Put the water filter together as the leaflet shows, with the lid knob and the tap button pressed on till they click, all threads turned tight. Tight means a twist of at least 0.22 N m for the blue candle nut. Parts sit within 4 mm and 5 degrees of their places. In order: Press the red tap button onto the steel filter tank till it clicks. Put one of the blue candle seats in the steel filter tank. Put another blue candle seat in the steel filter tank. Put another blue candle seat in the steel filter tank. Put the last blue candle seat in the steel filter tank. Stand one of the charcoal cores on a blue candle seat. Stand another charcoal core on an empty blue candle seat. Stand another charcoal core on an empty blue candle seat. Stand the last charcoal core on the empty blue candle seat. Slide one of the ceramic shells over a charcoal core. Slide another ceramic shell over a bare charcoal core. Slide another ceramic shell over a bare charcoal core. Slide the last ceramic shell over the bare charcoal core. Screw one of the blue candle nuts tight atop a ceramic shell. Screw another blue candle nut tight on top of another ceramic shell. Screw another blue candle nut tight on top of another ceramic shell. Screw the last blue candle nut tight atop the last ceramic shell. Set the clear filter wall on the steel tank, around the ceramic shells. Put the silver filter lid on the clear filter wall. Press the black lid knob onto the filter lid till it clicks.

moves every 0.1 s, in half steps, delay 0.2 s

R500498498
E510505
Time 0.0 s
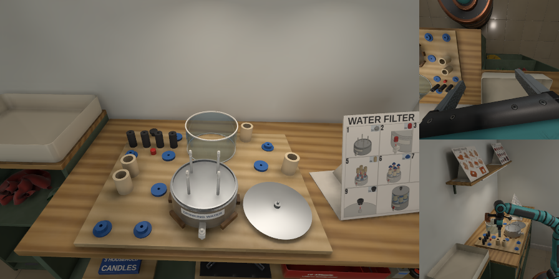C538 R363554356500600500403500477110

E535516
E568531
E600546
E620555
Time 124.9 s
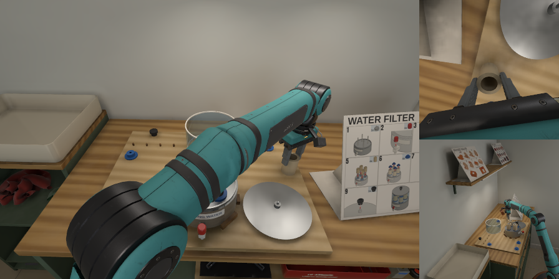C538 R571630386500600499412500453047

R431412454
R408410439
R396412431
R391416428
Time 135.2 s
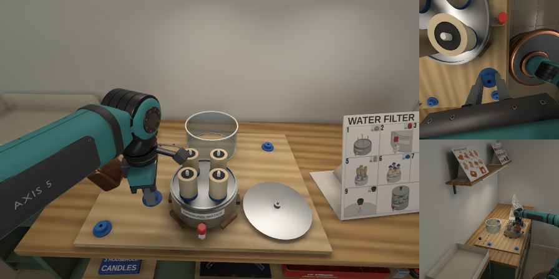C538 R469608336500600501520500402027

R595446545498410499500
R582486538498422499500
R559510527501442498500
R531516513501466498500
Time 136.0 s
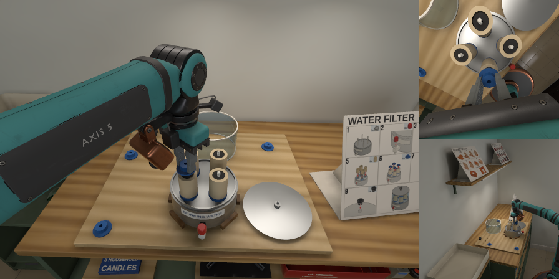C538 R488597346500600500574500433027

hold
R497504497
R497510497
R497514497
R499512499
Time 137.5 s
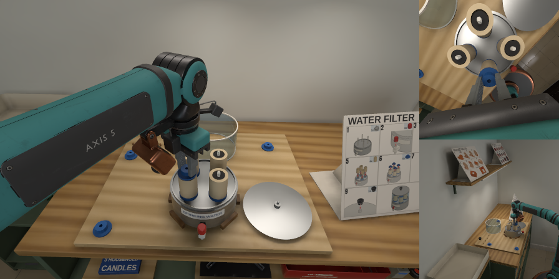C538 R488600346500600500571500429027

R500506497500646500500
R499506497500652500500
R499506498500654500500
R500506498500656500500
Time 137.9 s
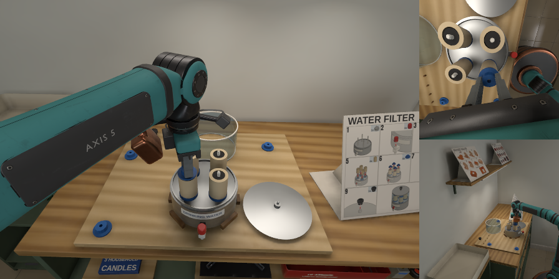C538 R488600346500600500507500400027

R500506498500656500500
R499506498500656500500
R499506498500656500500
R499506499500656500500
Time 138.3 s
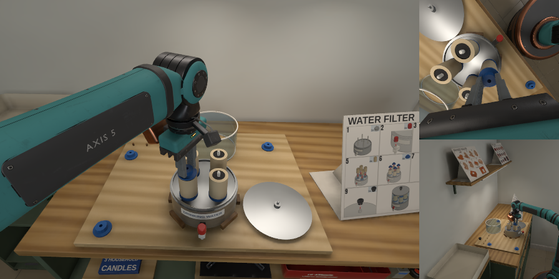C538 R488600346500600500431500428027

R498506499500656500500
R498506499500656500500
R500506500500656500500
R500504500500658500500
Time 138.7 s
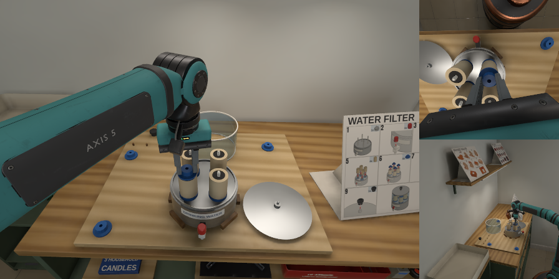C538 R488600345500600500400500503027

R500504500500658500500
R500504500500656500500
R500504500500656500500
R500504500500656500500
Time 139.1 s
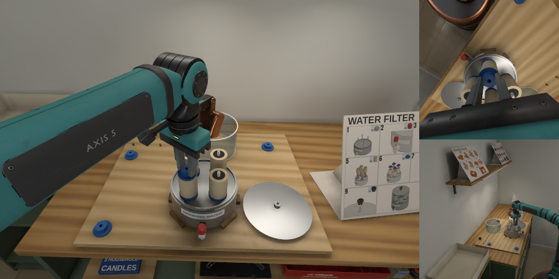C538 R488600346500600500436500577027

R500504500500656500500
R500504500500656500500
R500504500500656500500
R500504500500656500500
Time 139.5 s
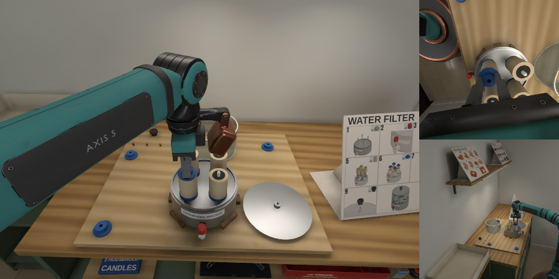C538 R488600346500600500514500599027

R500504500500656500500
R502504499500656500500
R501504499500656500500
R501504498500656500500
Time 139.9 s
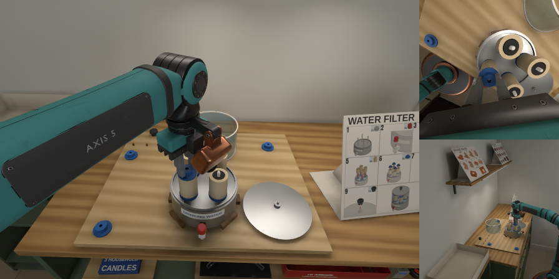C538 R488600346500600500583500556027

R501504498500650500500
R500504498500610500500
R500504498500566500500
hold
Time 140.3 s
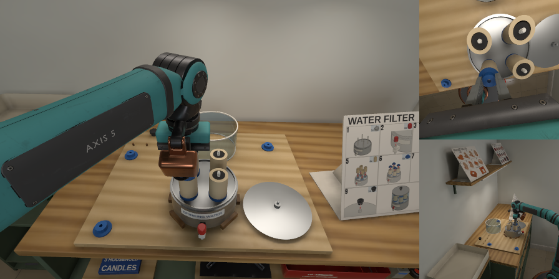C538 R488600346500600500598500482027

hold
hold
hold
R499504498500500500510
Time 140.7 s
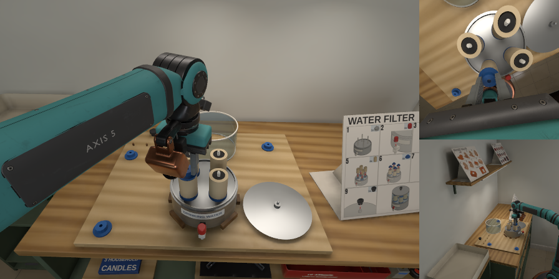C538 R488600346500600500595500470027

R499504498500500500509
hold
hold
R499496496500492500500
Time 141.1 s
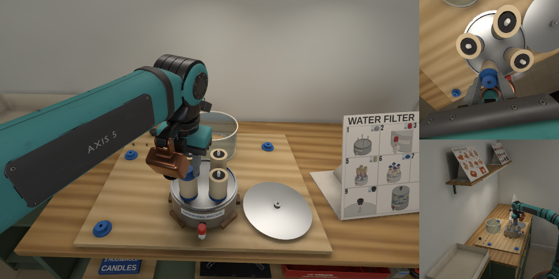C538 R488601346500600500595500470037

R499496498500454500500
R499496498500408500500
R498496499500372500500
R498496496500356500500
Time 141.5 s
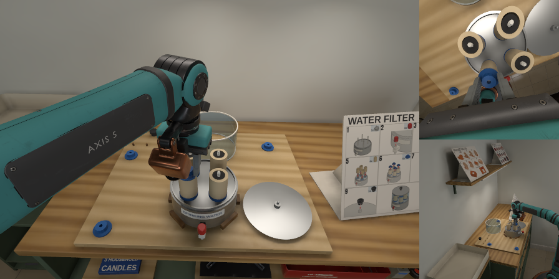C538 R488601346500600500599500488036

R498498498500348500500
R499498498500346500500
R499498497500346500500
R497498497500346500500
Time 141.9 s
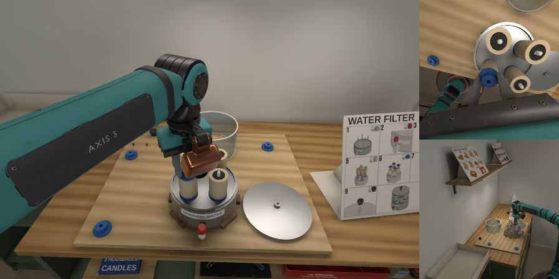C538 R488601346500600500578501563036

R497498497502346499500
R498498496502344499500
R499496496502344499500
R500496498500346500500
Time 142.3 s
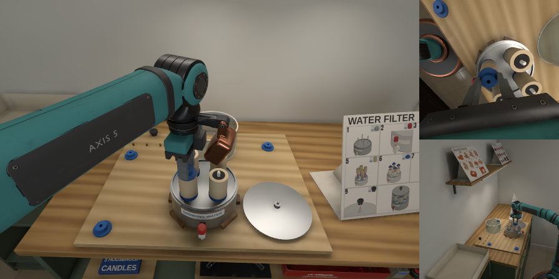C538 R488601346500600500506500600036

R498496498500346500500
R499498497500346500500
R498498496500346500500
R499498496500344500500
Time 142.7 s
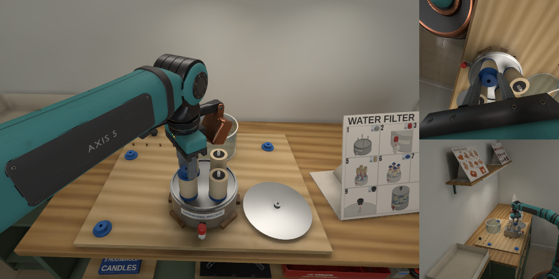C538 R488601346500600500430500571036

R499498498500344500500
R499498498500344500500
R500498498500346502500
R498496498500346502500
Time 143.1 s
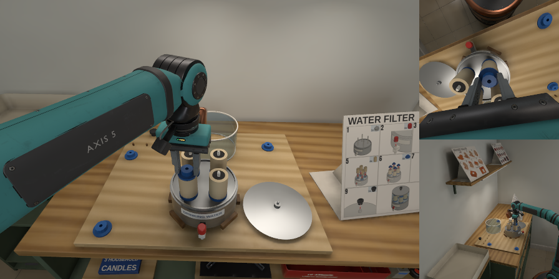C538 R488601346501600500400501495036

R499496498500346500500
R499496497500346500500
R498498499500346500500
R499498498500352500500
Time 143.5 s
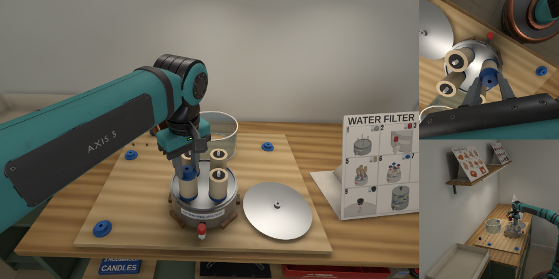C538 R488601346500600500437500423036

R499498498500392500500
R499498496500436500500
hold
R498498498500490500485
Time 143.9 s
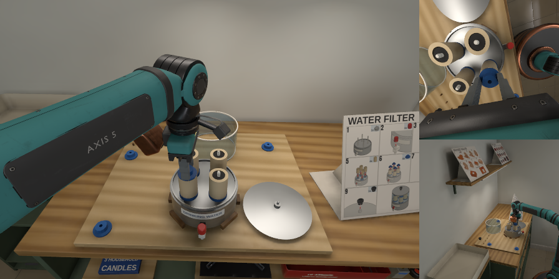C538 R488601346500600500496500400036

hold
hold
hold
R498496498500508500500
R498496498500548500490
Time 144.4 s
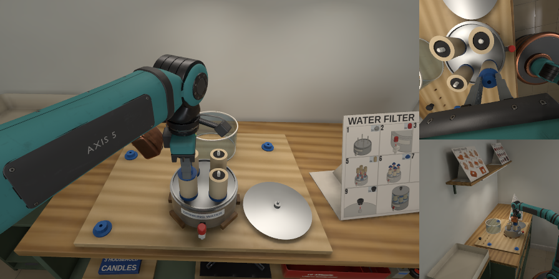C538 R488601346500600500501500400029

R498496498500592500500
R498496498500628500500
R498496498500646500500
R497496499500654500500
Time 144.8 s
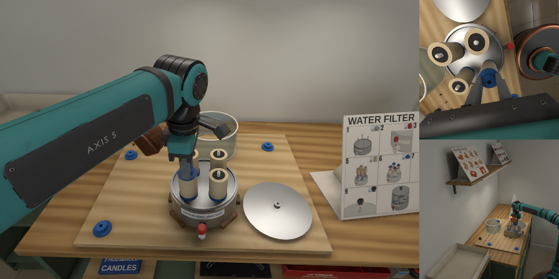C538 R488601346500600500473500404029

R497498499500656500500
R497498500500656500500
R500498500500656500500
R500498500500656500500
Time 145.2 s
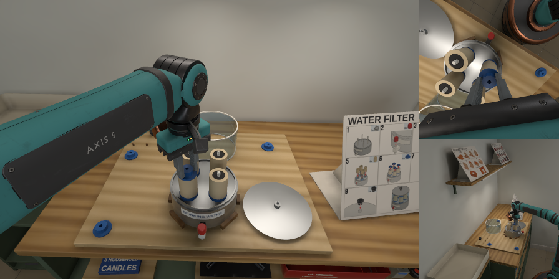C538 R488601345500600500412500453029

R500498500500656500500
R500498500500656500500
R500498500500658500500
R500498500502658499500
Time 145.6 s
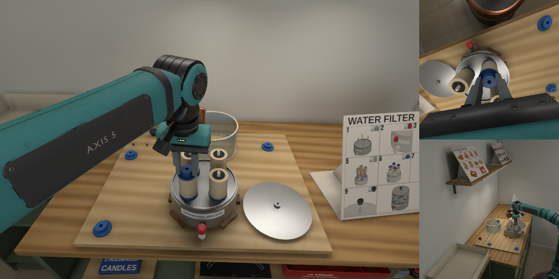C538 R488601345500600499406500534029

R500496500502658499500
R502496501501656498500
R502496501501656498500
R502498501501656498500
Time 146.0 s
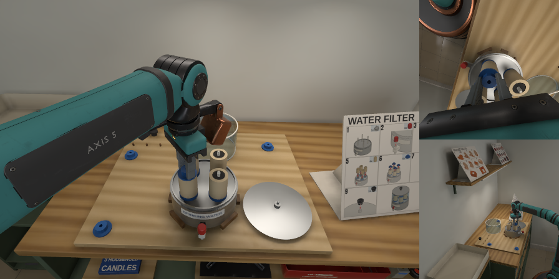C538 R488601346499600500462500593029

R502498498500656498500
R502498498500656498500
R501498497499658498500
R502498499499658498500
